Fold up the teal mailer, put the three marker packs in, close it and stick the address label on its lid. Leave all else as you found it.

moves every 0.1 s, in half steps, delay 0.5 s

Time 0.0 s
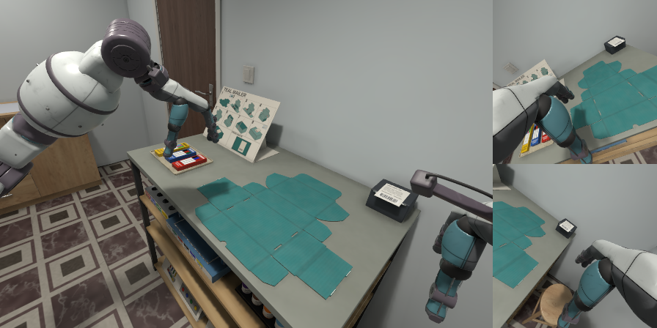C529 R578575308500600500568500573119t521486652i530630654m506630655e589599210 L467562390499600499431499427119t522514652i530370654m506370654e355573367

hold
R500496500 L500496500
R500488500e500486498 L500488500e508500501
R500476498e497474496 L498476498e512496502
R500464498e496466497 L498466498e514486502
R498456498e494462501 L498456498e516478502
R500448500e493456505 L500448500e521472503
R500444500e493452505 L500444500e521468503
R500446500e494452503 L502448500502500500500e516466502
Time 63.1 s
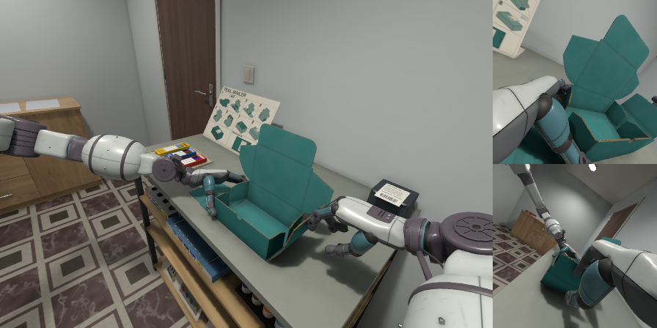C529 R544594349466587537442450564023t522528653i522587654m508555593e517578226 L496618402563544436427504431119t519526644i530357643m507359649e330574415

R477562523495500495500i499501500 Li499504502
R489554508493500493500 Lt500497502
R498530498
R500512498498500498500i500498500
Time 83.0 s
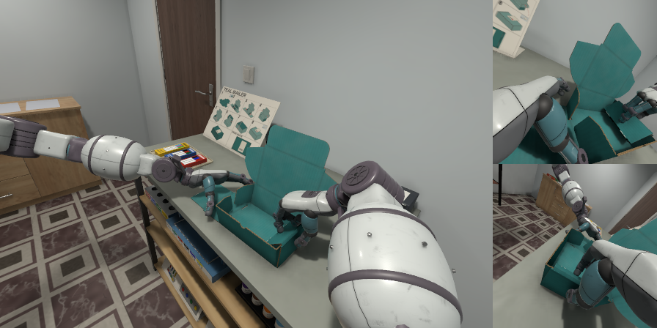C529 R533611362498600502429497570020t522531653i522589654m509554588e522569241 L495618401563544436427504432119t522538637i530347637m506347638e330574415

R507512493524500527500
R507510493526500527500
R507508493526500525500
R507506495523500523500t500507499i501495499
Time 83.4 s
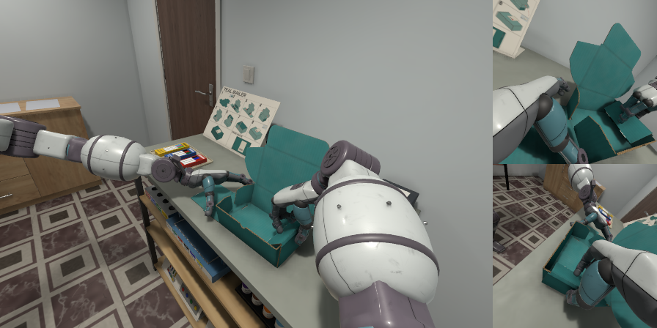C529 R532611362507600494429509570021t522530653i522588654m509554588e522568243 L495618401563544436427504432119t522538637i530347637m506347638e330574415

R505506495521502521500i501494499m500500499
R504508497514502514500
Rt500507499m500500499
hold
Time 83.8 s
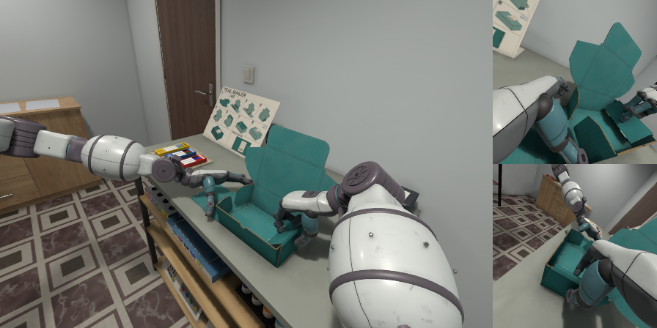C529 R533612362489599511429484569020t522532653i522589655m509554588e519575238 L495618401563544436427504432119t522538637i530347637m506347638e330574415

Rt500505499i500495499
R498506502498500500500
R496504503493500493500
R495504505484498486500e515476506
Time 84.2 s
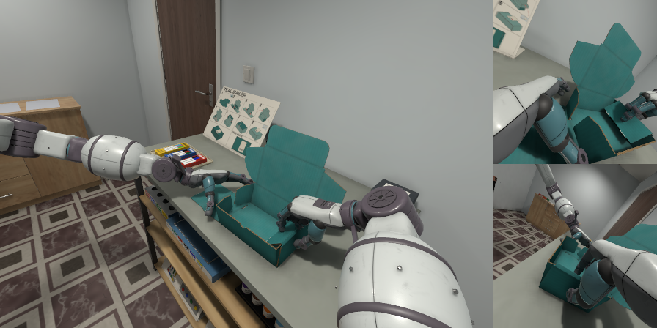C529 R534611361478595523433468567017t522533652i523587654m509554587e517579236 L495618401563544436427504432119t522538637i530347637m506347638e330574415

R493502507477498479500
R493502507474500475500
R493504507472500473500
R493504507472500473500
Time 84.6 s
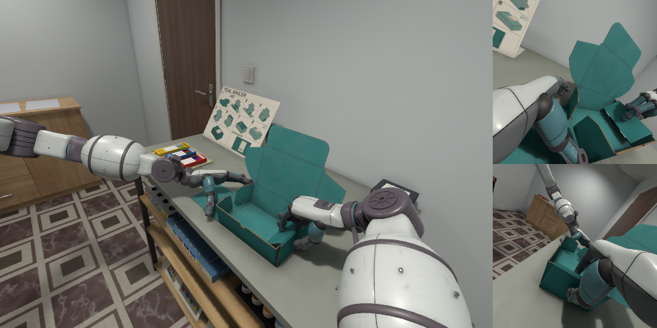C529 R534612361478595522432469567017t522534652i522587654m509555586e517578236 L495618401563544436427504432119t522538637i530347637m506347638e330574415

R495506505474500473500
R495508505479500479500
R500510500495500495500t500506499i500499500
R504512497512500513500
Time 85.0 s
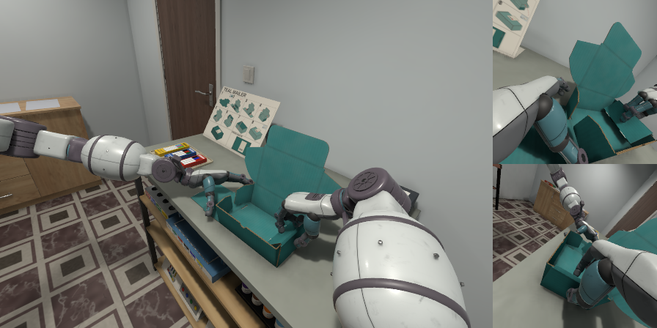C529 R533611362493600507429491570017t521533653i523586654m509555586e521571240 L495618401563544436427504432119t522538637i530347637m506347638e330574415

R507512493521500523500
R507512493526500527500
R507510493526500527500
R507508493526500525500e485528476
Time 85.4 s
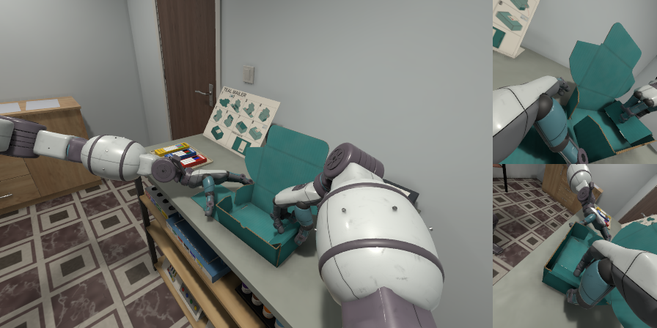C529 R532610363509599492429512570019t521531653i523586654m509555586e523567244 L495618401563544436427504432119t522538637i530347637m506347638e330574415

R505506495523500523500t501505499i500496500m500500501
R505506495521500521500t501506499i500494499
R504506497514500514500i501494499
Rt501506499m500500499
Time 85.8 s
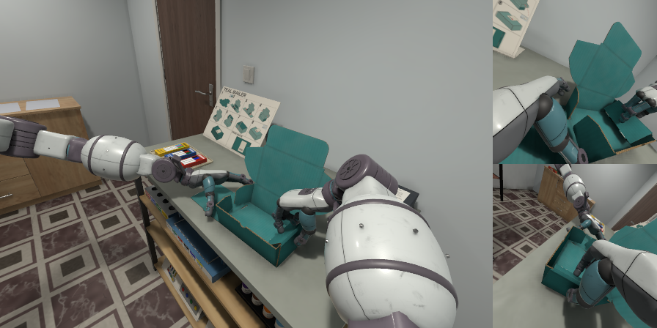C529 R533611362493600507429490570017t521533653i522587654m509555586e520573238 L496618401563544436427504432119t522538637i530347637m506347638e330575415

hold
hold
R498510502496500499500
R496514503493500493500
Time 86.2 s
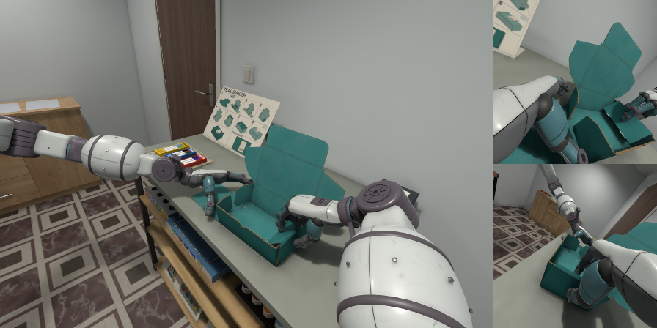C529 R534612361478595522432469567016t521534652i522587654m509555586e517578236 L495618401563544436427504432119t522538637i530347637m506347638e330574415

R496518503491500491500m500500499
R496524503491500491500
R496528503493500495500m500500499
R498532502496500499500i500495500
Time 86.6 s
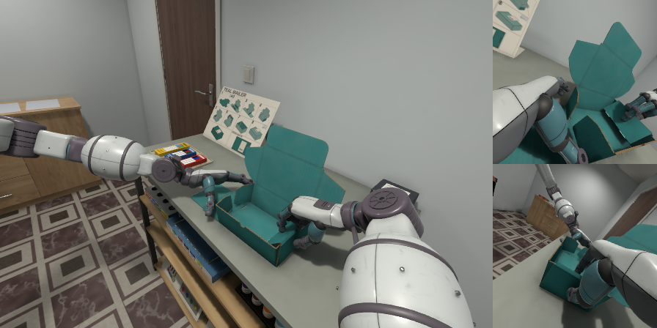C529 R534612361478595523432468566015t521535652i523586654m509555586e517578236 L495618401563544436427504432119t522538637i530347637m506347638e330574415

R498534500
R498536500m500500501
R500540500
R500544500
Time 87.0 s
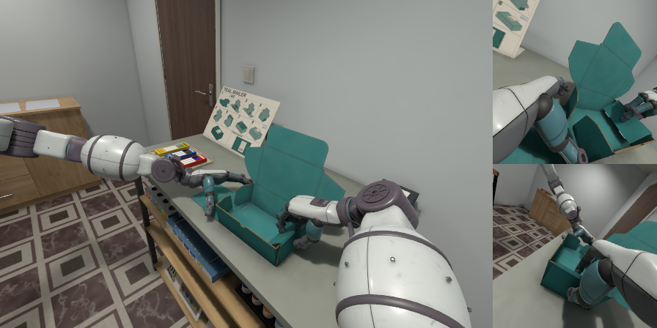C529 R533612362484597517431477568015t522535652i523587654m509555582e518576237 L495618401563544436427504432119t522538637i530347637m506347638e330574415

R500546498m500499502
R500548498
hold
hold
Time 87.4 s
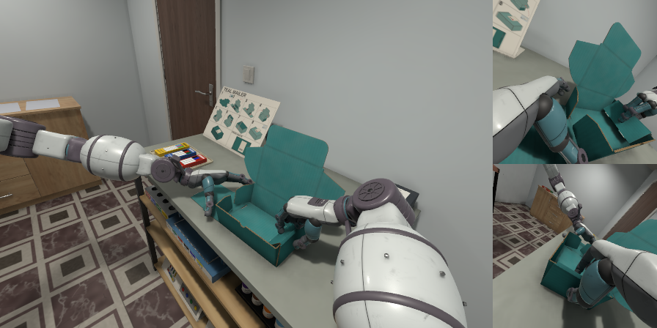C529 R533613362485597517430477568018t522534653i522588654m509556579e518576237 L495618401563544436427504432119t522538637i530347637m506347638e330574415

R501538496
R501532496
R502530498
hold
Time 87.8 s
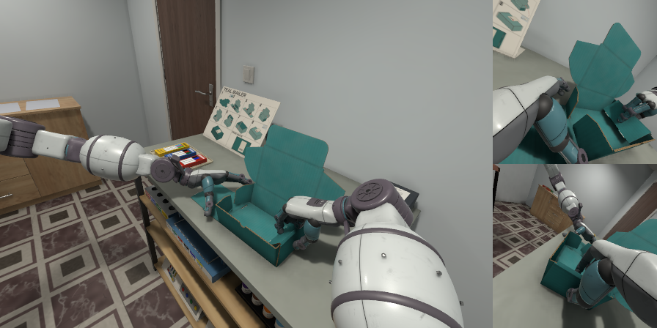C529 R533614362485598517430478568019t522533653i522588654m509557577e518576238 L495618401563544436427504432119t522538637i530347637m506347638e330574415

hold
hold
R501524496498500502500t500505499i500495499m500499502
R502516498496500501500t500502500i500498500m500500501
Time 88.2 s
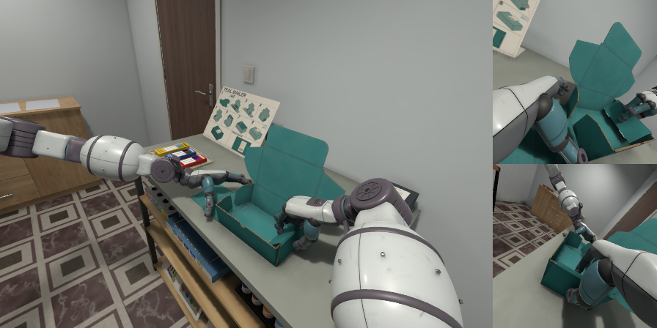C529 R533614362485598516430478568019t522533653i522588655m509557577e518576237 L495618401563544436427504432119t522538637i530347637m506347638e330574415

R500508498491500495500t500501500i500499500
R498500500487502490500t500501500
R496496503484500486500
R495494505481500482500e516468516
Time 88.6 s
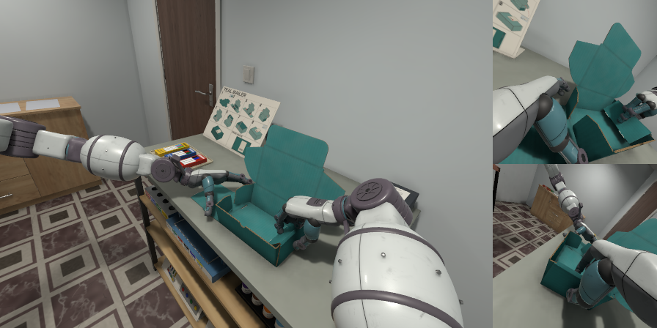C529 R533614362486598516430479568020t521533653i522588655m509557578e518576237 L495618401563544436427504432119t522538637i530347637m506347638e330574415

R493496507481500482500t500502500m500497514
R493498507481500482500t501506499i501494499m500497512
R493502505484500486500t501507499m500499506
R495500505489500489500t501509498i501493499m500500496
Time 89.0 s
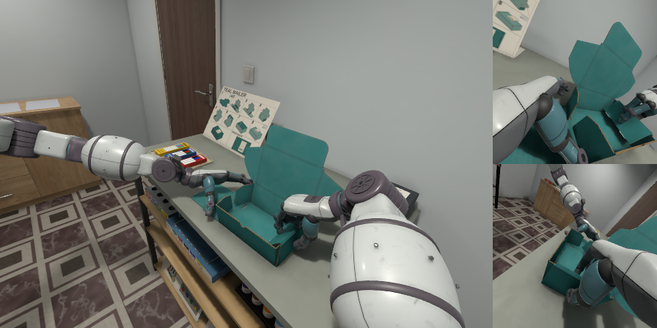C529 R533613362492599508429489570021t521532653i522590655m509557578e520573239 L496618401563544436427504432119t522538637i530347637m506347638e330574415

R497502504493500493500m500500496
Rt500508498m500500496
Ri500495499m500500496
Rt500507499
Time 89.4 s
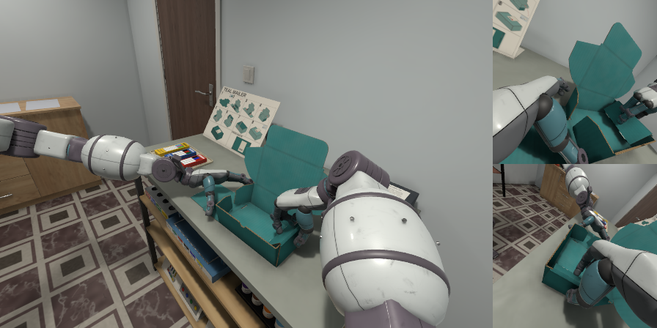C529 R532612363505600496429506570020t522531653i522589654m509554589e522568243 L496618401563544436427504432119t522538637i530347637m506347638e330574415

Rm500500497
Rt501509498i501494499m500501497
hold
Rt501508498 L503502494498498500500
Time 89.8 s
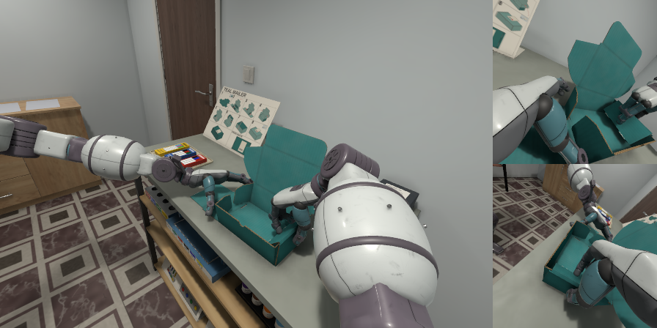C529 R532612363508599493429510570019t522532653i522588654m509555583e523567244 L495618401563544436427504432119t522538637i530347637m506347638e330574415

L507500489498496500500e501518490
L510500485500494500500e499532480
Rt500509498 L509498489502494500500e498544470
Ri501493499 L508502487500494500500e497552464
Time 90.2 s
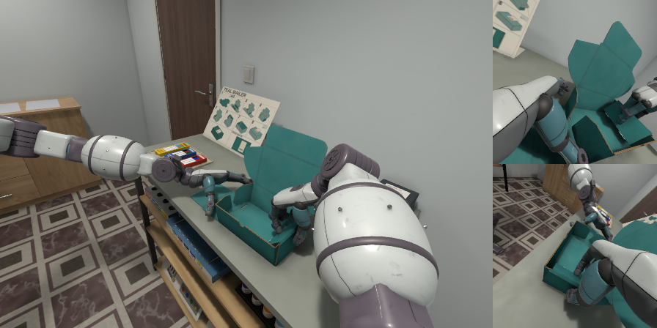C529 R532612363507599493429510570019t522532653i522588654m509555579e523567244 L496618401563544436427504432119t522538637i530347637m506347638e330574415

Rt501510498 L507502489500494500500e497548466
Le499532478
L502500498500498500500
hold
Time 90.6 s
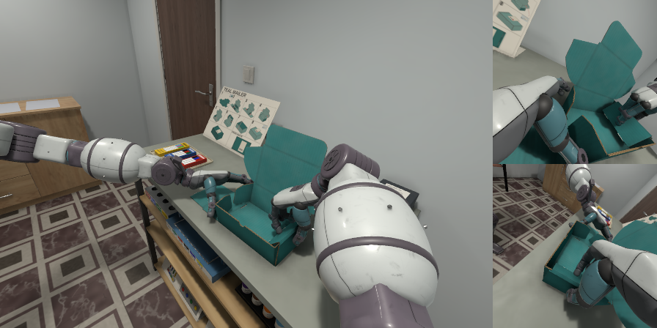C529 R532612363507599493429510570019t522532653i522588654m509555579e522567244 L497618399565544438430504429119t522538637i530347637m506347638e330580412

Rt500509498
L500502500i500501501m500502501
Li500505504m500505504
Lm500505504
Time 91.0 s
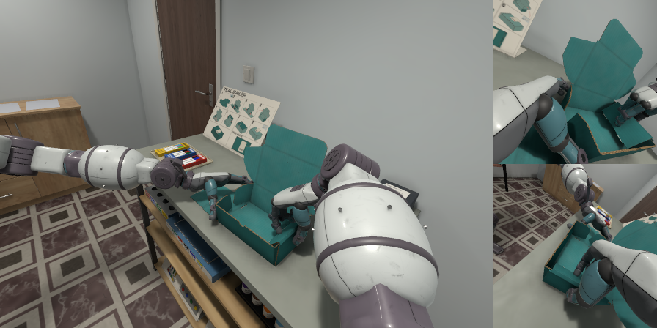C529 R532612363507599493429510570019t522532653i522588654m509555579e523567244 L498618397566544440432504427119t521538637i530347637m506347638e330587407

L502502500i500505504m500504504
Li500499499m500504504
Lt500499501i500501500m500502502
Lt500494504i500504502m500501499
Lt500495503
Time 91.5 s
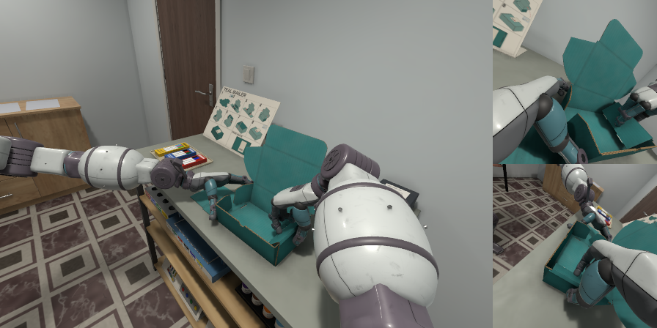C529 R532612363507599493429510570019t522532653i522588654m509555579e523567244 L498618397567544440432504427119t521538637i530350640m506350641e330587407

Lt500496503m500500499
hold
Li500504502
Li500505503
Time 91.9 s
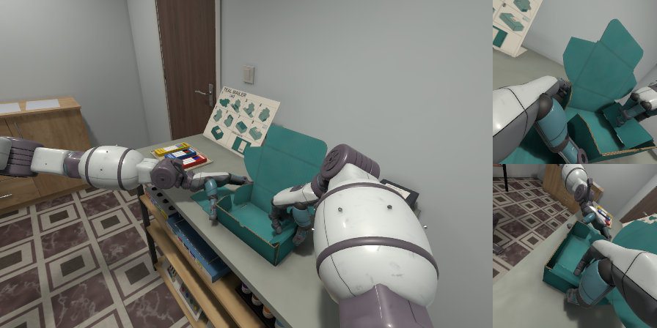C529 R532612363507599493429510570019t522532653i522588654m509555579e523567244 L498618397567544440432504427119t521537637i530351640m506354644e330587407

L502500498t500497502i500506503m500501501
Lt500497502i500508504m500502501
Lt500496502i500509504m500502501
Lt501495503i500510505m500502502
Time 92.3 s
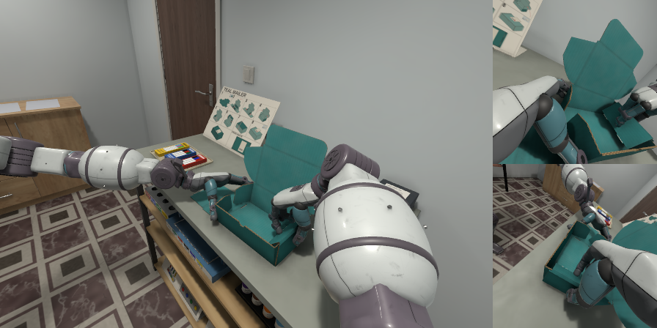C529 R532612363507599493429510570019t522532653i522588654m509555579e523567244 L498618397567544440432504427119t521535640i530351641m506354643e330587407

hold
Rt500506499i500496500 Lt501494503i500511505m500502501
R498500502t500502500i500499500
R496502503t500499500i500501500 Lt501493503i499512505m500502500
R495502505 Lt500492503i500512505m500503501
Ri500502500 Lt500492504i500510505
Rt500501500 Lt499491504i500511505m500503501
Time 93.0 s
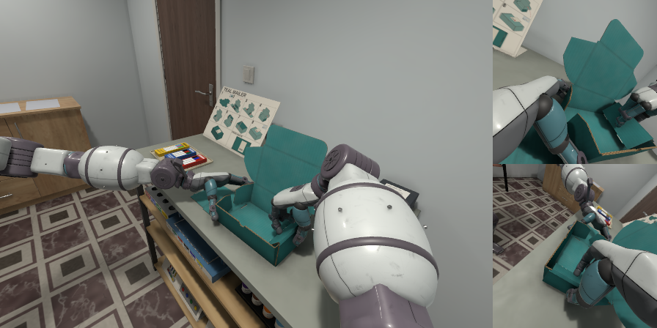C529 R532612363507599493429510570019t522532653i522588654m509555579e523567244 L498618397567544440432504427119t521533641i530352642m506357645e330588406

R498500502t500500499i499503500 Lt499490504i500508504m500503502
Ri500503500 L502502498500500500500t500490504i500507504m500503502
Rt501502499i500503500 Lt500493502
Lt500497501i500505503m500501502
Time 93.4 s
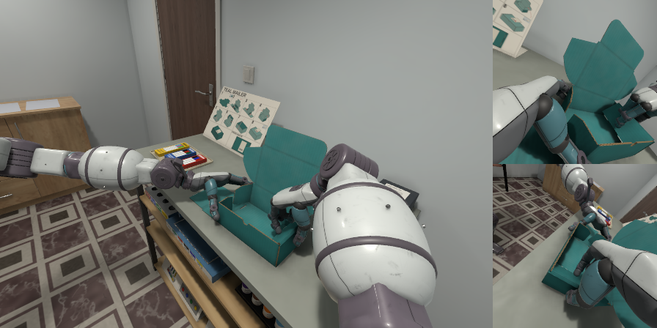C529 R531612364508599493429511570024t521528654i522589654m509555579e522567245 L499618397567544440432504427119t522529643i530359645m506359646e330588406

R500500500t501504500 Lt500499500i500504501
Lt500501499i500503501m500501501
Rt500504499i500498500m500499513 Lt500502499i500502501m499500500
Rt499507499i500494500m500499511 Li499501501m500499500
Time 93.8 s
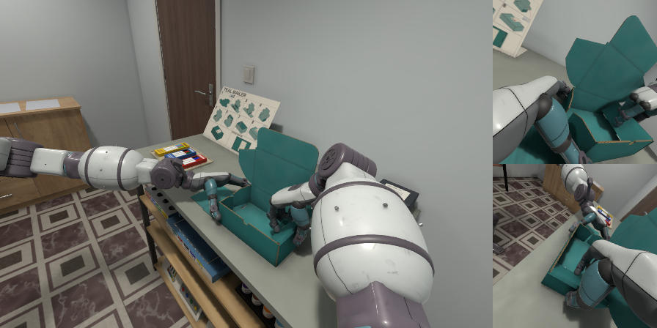C529 R531612364508599493429511570028t521525653i522592654m509555579e522567245 L498618397567544440432504427119t521524645i530362648m506362648e330588406

Rt500510498i501491499m500500503 Lt500501500i499500501
Ri501493499m500500496 Lt500501500
Rt500507499i500497500 Li500502501
Rt500504500i500502501m500500496 Lm500499499
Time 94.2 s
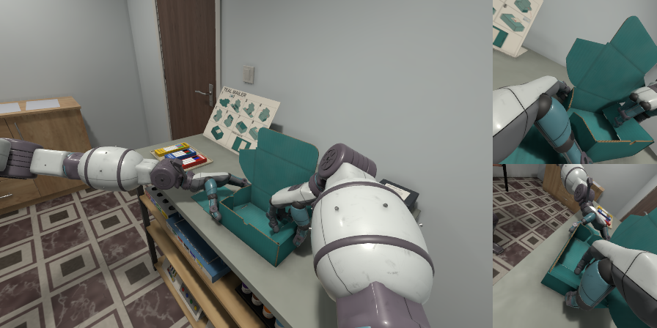C529 R531612364508599493429511570028t522526654i522594654m509555580e522567245 L499618397567544440432504427119t521525644i530361647m506362649e330588406

Rt500503500i500503501
Rt500502500i500503500m500501500 Li500501500
Rt499501500i499502500m500500503 Li500499500m500501501
Ri499502500m500500504 Lt499501500i500499500m500500501
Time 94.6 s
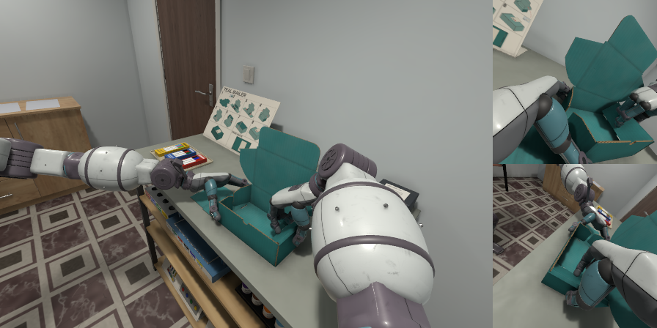C529 R531612364508599493429511570021t522529653i523587654m509554586e522567245 L499618397567544440432504427119t521527644i529358647m506361649e330588406

Rt500501500m500500504 Lt498501499m500499500
Rm500500504 Lt498502499i500501500m500498499
Lt498502499i500500499m500498498
Lt500504498i500499498m500497498
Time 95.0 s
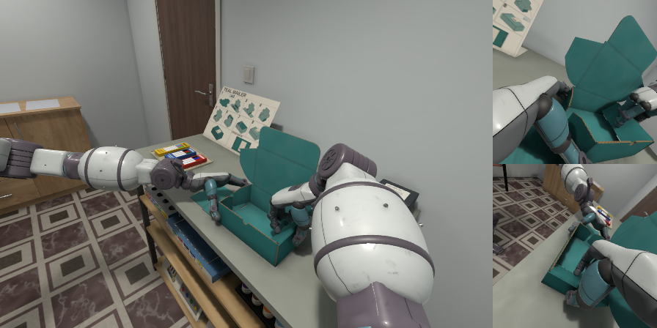C529 R531612364508599493429511570024t522528653i522590655m509555583e522567245 L498618397567544440432504427119t521527644i529358646m506360648e330588406

Rm500500502 Lt500503497i501499498m500498498
hold
Lt501501499
hold
